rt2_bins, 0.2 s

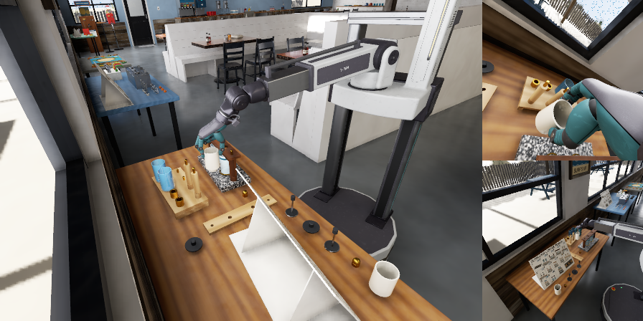R 734 -284 191, 0 0 -100, 77 -63 0, 49, tips 15 15 122, 24 79 123, 6 78 123, -8 28 65, -16 31 57. Base. Camera 1251 397 683, -60 -60 -53, -69 72 -4

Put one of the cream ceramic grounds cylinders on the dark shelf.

0 113 98 143 128 128 128 162 128 128 128 128 128 128 128 128 128 128 128 128 128 128 128 128 128 128
